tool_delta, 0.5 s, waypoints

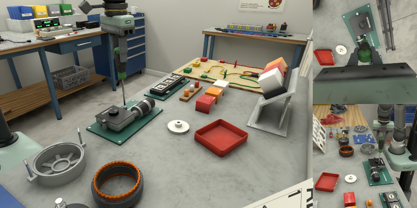R -114 182 636, 0 100 0, -67 0 74, 31. Base. Camera 415, 0 48 88, 100 0 0

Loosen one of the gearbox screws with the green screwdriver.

R497502500500500630491 B500500500
